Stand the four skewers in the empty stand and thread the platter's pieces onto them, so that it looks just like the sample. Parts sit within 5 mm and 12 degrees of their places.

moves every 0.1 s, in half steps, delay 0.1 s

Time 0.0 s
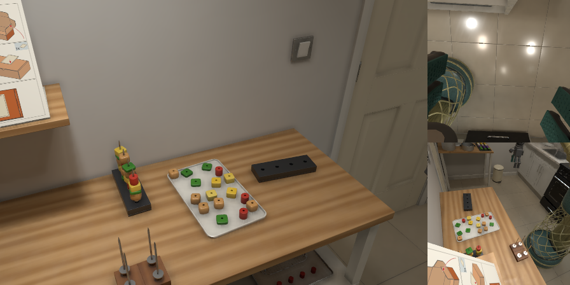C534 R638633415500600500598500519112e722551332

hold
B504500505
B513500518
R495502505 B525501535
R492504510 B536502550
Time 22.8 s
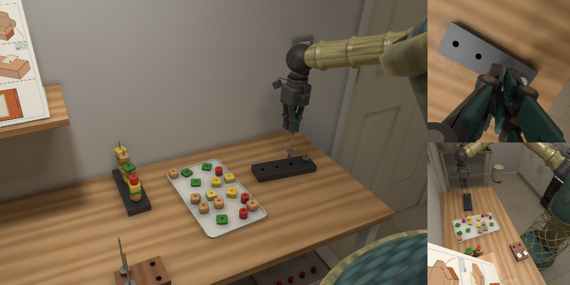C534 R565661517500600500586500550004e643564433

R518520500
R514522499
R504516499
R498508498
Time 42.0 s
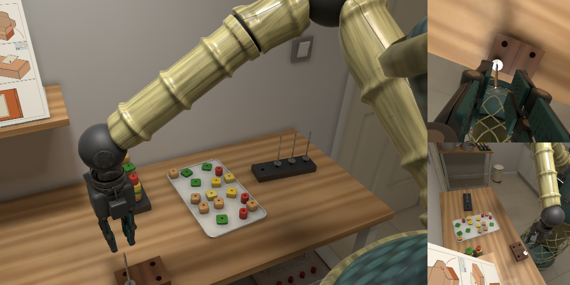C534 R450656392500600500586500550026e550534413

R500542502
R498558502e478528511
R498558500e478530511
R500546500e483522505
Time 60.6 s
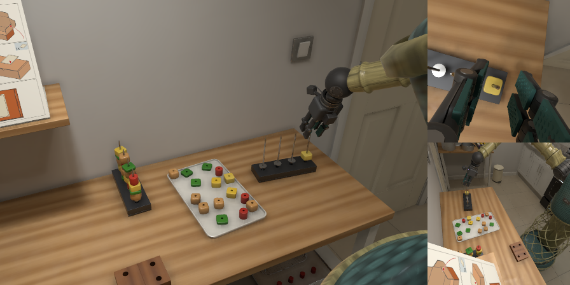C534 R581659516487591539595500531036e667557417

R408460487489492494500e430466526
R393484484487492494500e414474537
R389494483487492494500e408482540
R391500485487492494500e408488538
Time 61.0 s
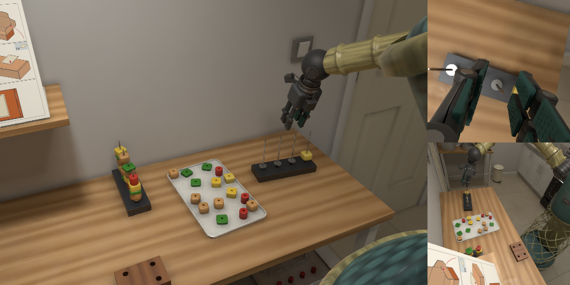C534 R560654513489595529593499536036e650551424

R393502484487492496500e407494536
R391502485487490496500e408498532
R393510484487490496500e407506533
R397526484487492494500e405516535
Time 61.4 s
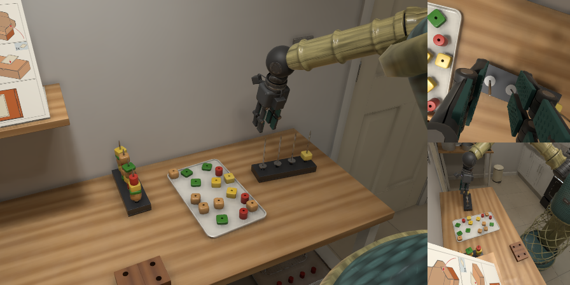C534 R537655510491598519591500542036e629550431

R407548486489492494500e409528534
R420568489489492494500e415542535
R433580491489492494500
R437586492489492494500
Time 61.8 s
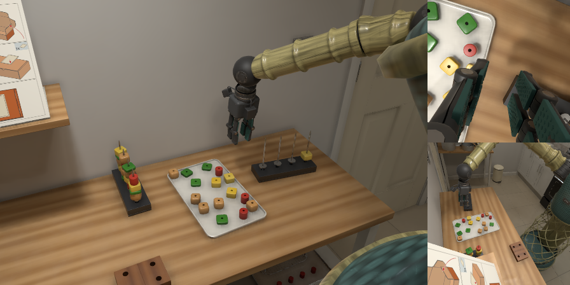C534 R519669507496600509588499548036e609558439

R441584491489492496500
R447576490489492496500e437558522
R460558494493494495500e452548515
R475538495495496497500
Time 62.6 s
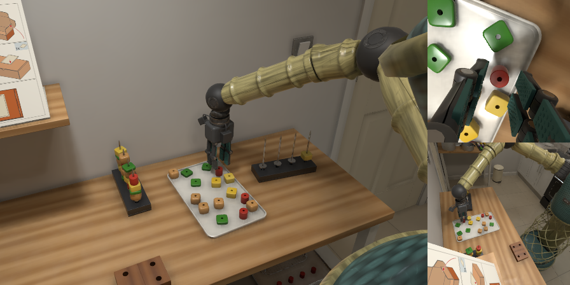C534 R506688505500600500585500553036e592572444

hold
hold
hold
R502498500
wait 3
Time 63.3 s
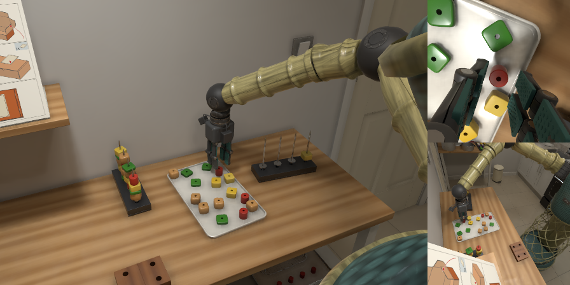C534 R506688505500600500585500553036e592572444

R500512498500500500496
R500526500
R500534500
R498530500
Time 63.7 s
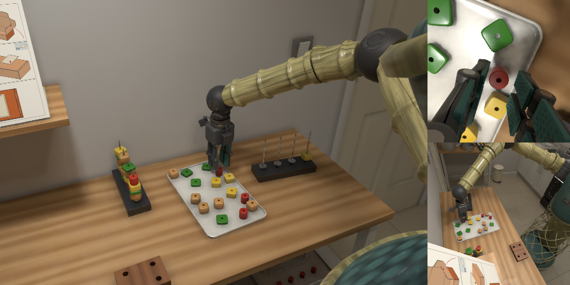C534 R506691505500600500585500553032e591575445

R498520500
R500512500
R502506498
hold
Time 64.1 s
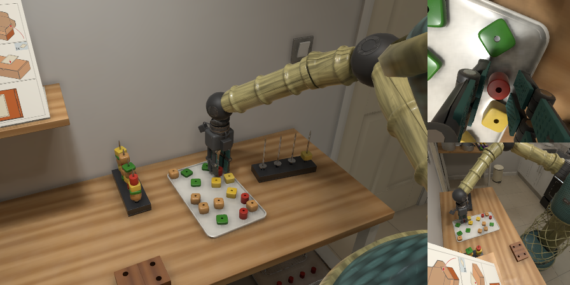C534 R506696505500600500585500553032e590576445

R500500500
hold
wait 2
R500500498500500500489
hold
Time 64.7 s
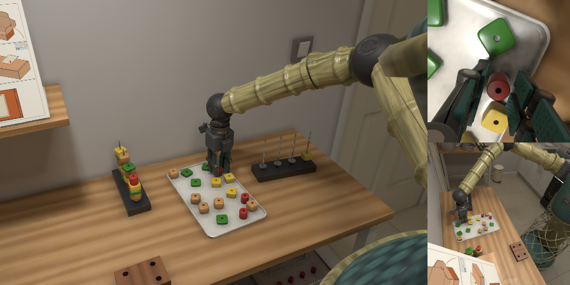C534 R506696505500600500585500553032e590576445

hold
R500498500
R500488500
R500470500
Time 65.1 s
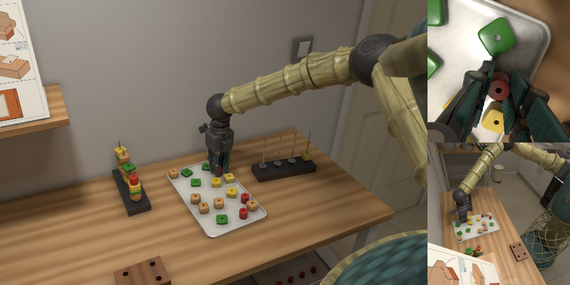C534 R506696505500600500585500553022e590576445

R506442499500502500500e521474494
R516416501500506500500e534456487
R533402504500510500500e544446483
R548402505500510500500e553446481
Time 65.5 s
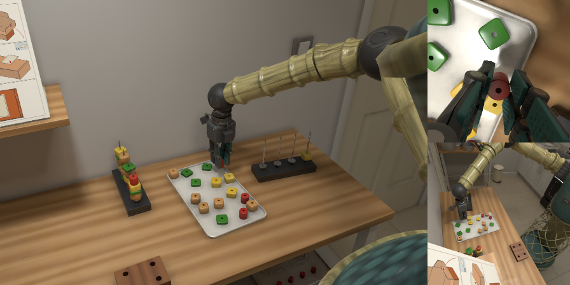C534 R509682506500600500586500551022e597567443

R558410505500512500500e561450480
R562414506500512500500e561452478
R571420509498512498500e565460477
R579430509498512498500e569470478
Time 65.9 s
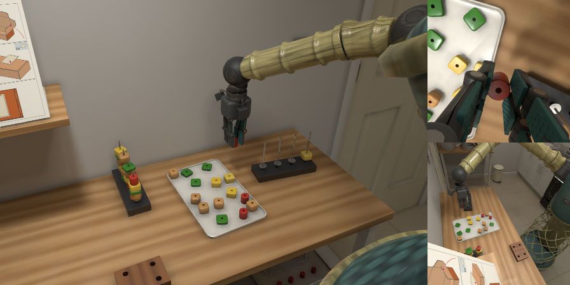C534 R522663507500600501590500543022e611557438

R590446511500512500500e575476477
R600468511500512500500e577486479
R600484511500512498500e574496481
R590494511500510498500
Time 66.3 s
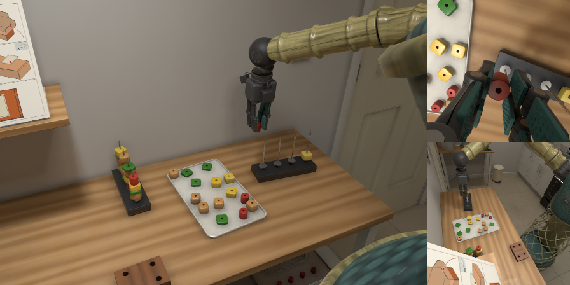C534 R542653510499600500594500534022e628553433

R569498509500508498500
R546498505
R523498502
R508500500500502500500
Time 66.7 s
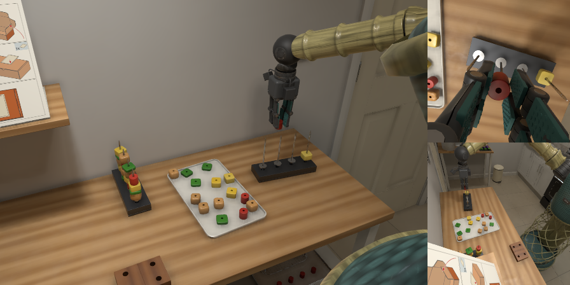C534 R555652512500600500595500530022e635554431

hold
hold
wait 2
R498498498
R498498498
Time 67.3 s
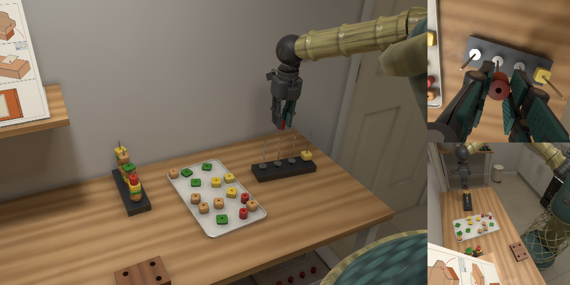C534 R556653512500600500596500529022e636554431

R498498498
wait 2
R502518491
R505534485
R504534487e507514505
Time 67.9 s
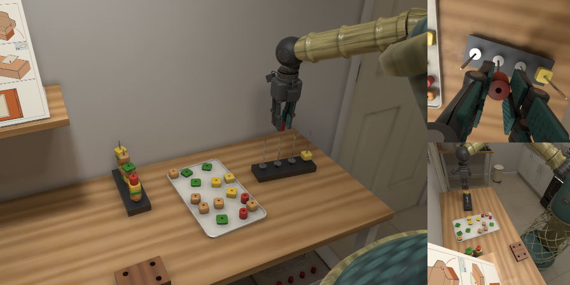C534 R556656510500600500596500529022e636554431

R501522496
R500522498
R500530498
R498546498
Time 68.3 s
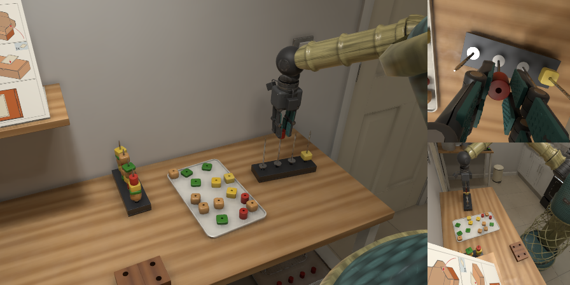C534 R556662510500600500596500529022e636557433

R498560498e491528516
R498568500e491532516
R500570500e489532516
R500568498e487530517
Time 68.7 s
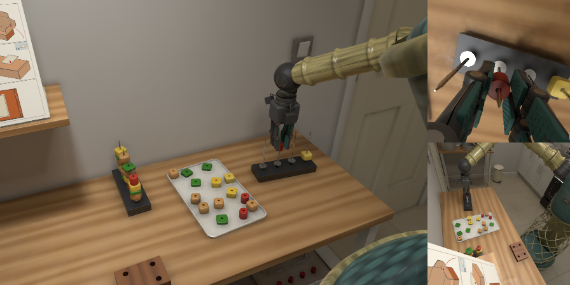C534 R556677510500600500596500529022e634563436

R500562498e489526514
R500542498e492518510
R500522498e497510505
hold
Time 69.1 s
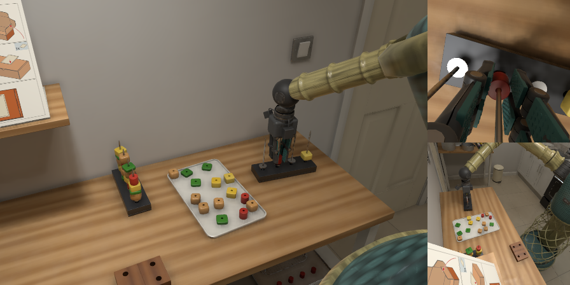C534 R556687510500600500596500529022e632567438

hold
hold
hold
R500500500500500500517
hold
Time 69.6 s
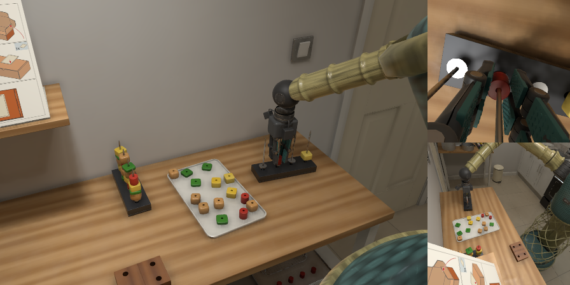C534 R556686510500600500596500529023e632567438

hold
hold
R498494498
R498478498
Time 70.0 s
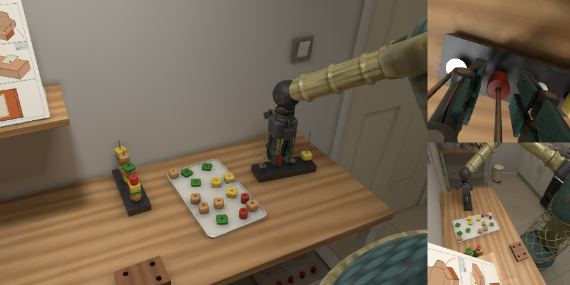C534 R556687510500600500596500529039e632567438

R500456498
R500426498e515472485
R498402498e520462478
R492392500502504500500e513454475
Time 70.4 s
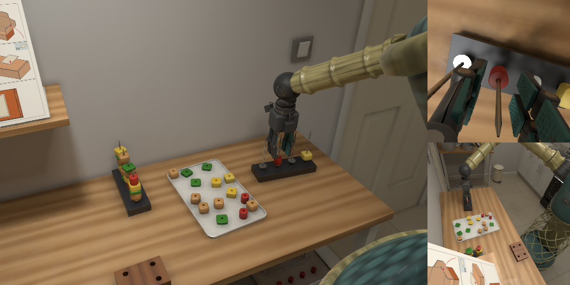C534 R556675510500600500596500529039e635561435

R480398500506508501500e504452477
R445424503511512502500e475456487
R411452505515518503500e442460497
R395486506517520503500e420470506
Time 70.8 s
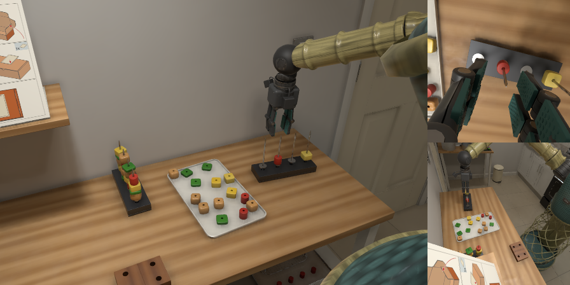C534 R548656510498600507598500522039e630551432

R391508507519520502500e408478510
R398530508519520502500e403490513
R403548507519520502500e396496512
R411562505518518500500e392504511
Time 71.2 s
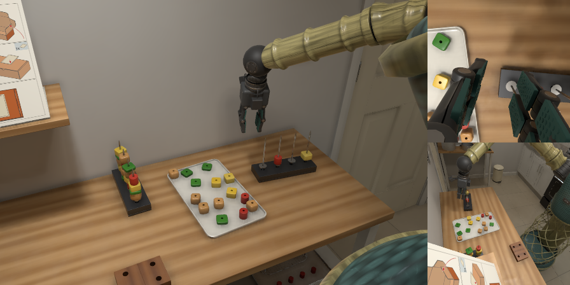C534 R526659512499598520600500507039e609548434

R415570504518518500500e387510508
R420574506518520500500e381516505
R422572505518520500500e378520501
R427568504518518499500e383524496
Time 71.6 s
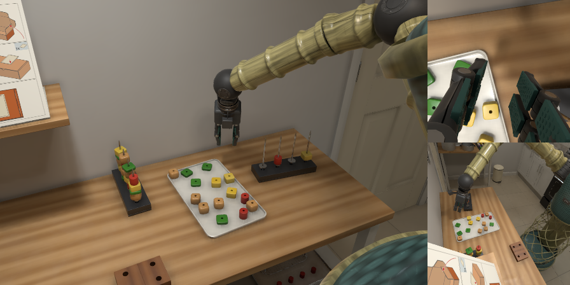C534 R508674513503595532600500492039e583552435

R435560502516516499500
R458542502510510498500
R474524501506506499500
R490510500
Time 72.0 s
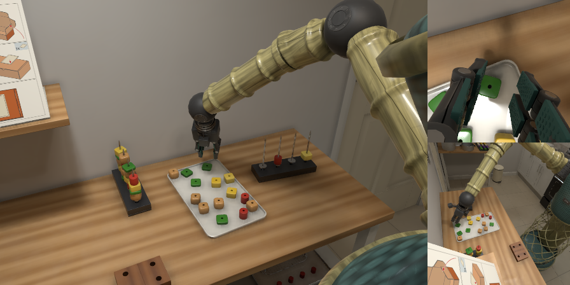C534 R496685514508591540598499482039e566557434

R498504500502500502500
hold
hold
hold
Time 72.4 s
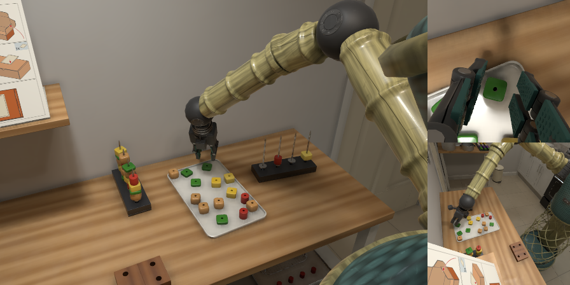C534 R495686514508591541598500482039e565557434

hold
hold
R502500500
hold
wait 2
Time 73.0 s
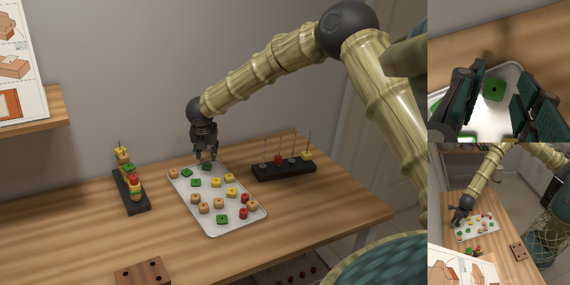C534 R496686514508591541598500482039e566557434

R500512502
R502526502500498500500
R502542502500496500500e494526509
R500548500e490530510
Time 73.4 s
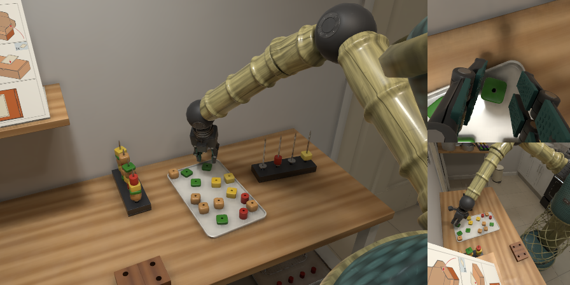C534 R496691514507591541599500483039e565560435

R500538500e491524508
R498520500e493512504
R500508498e496506501
Re498502500
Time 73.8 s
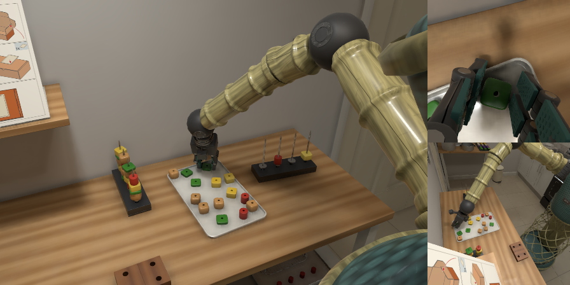C534 R496697514507591542599500483039e563563436

hold
hold
R500500500500500500491
hold
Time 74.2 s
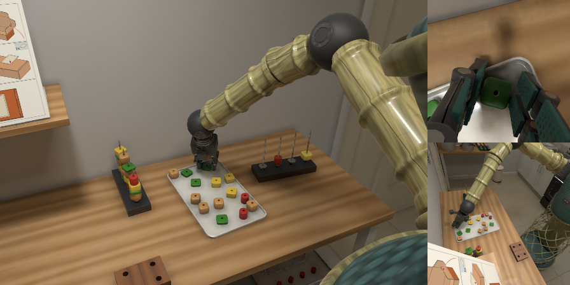C534 R496697514507591542599500483038e563563436

hold
hold
R500496498
R500480498
R502460500
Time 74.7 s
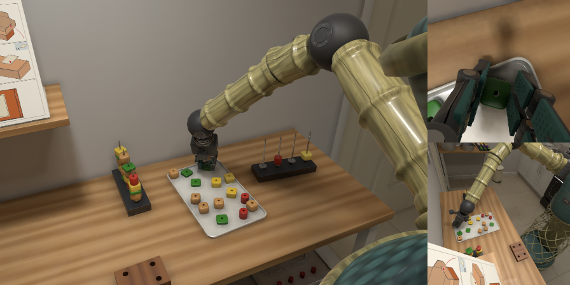C534 R496696514507591541599500483032e563562436

R514432499500496500500e535458491
R528414499500490500500e559444490
R551412498500486500500e577440489
R567420499500484500500e589442487
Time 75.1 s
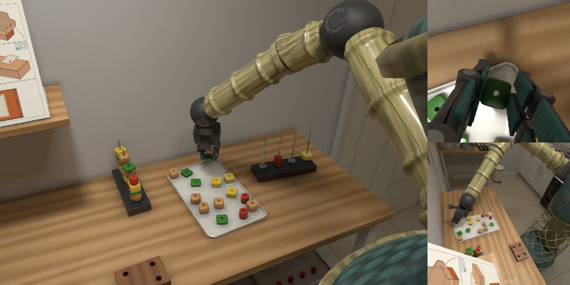C534 R500681514505591542599500488032e575551433

R577428499500484498500e597450487
R577430499500484498500
R580432501500484500500
R582436500500484500500
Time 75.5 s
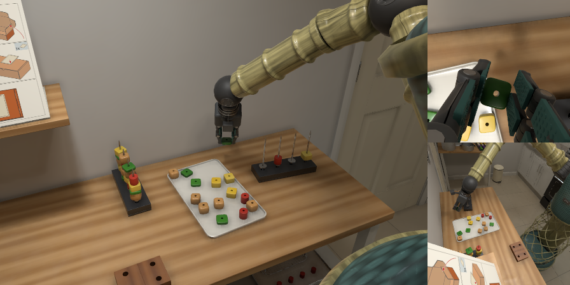C534 R516666514500590543600500501032e596540430

R589444499498486500500e612478480
R593456498498486498500e617488481
R600472499500484498500e614498480
R602486500500484500500e610504478
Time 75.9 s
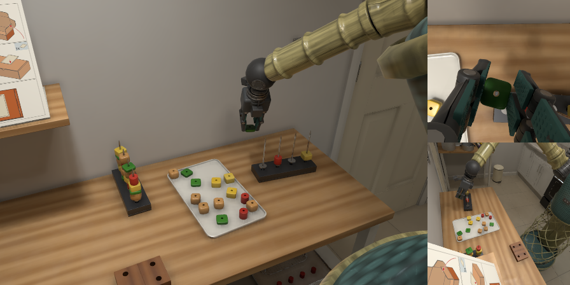C534 R536654514495591542599500512032e620537425

R604494500500484500500e612514478
R602496498500484500500e610518477
R593500498500486498500e597522477
R577500499500490498500e579522478
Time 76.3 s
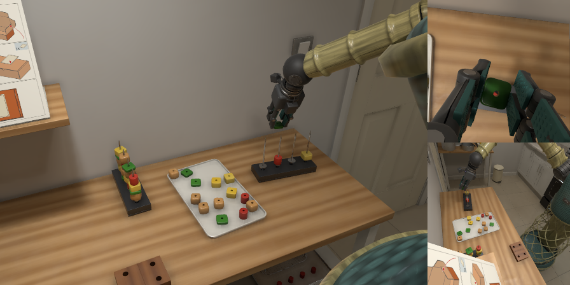C534 R558653514489591541597500525032e644541420

R553498500500494500500
R532498498500496500500
R514498497
hold
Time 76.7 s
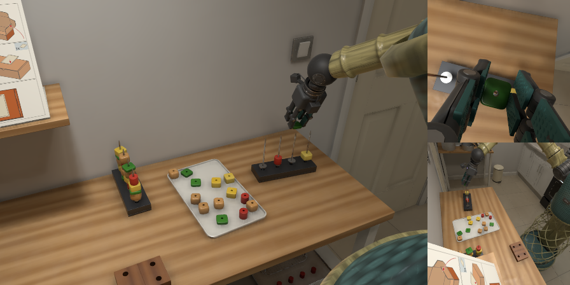C534 R569654514487591540596500529032e653543418

hold
hold
hold
hold
hold
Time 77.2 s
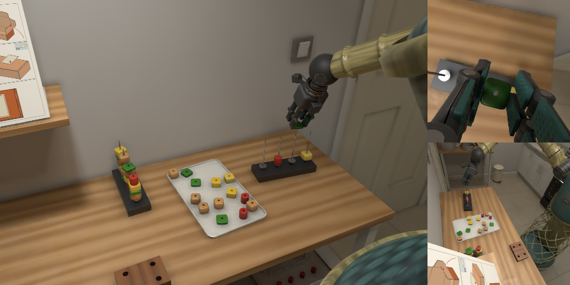C534 R569653514488591540596500529032e653543418

R498498498
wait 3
R500516500
R500534500
R500536500
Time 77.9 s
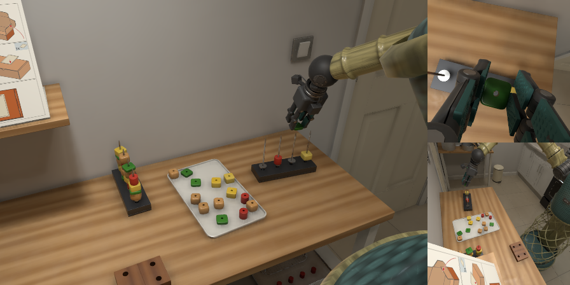C534 R569657514488591540596500529032e651544419

R498524500
R500522498e500512508
R500528498
R500546498
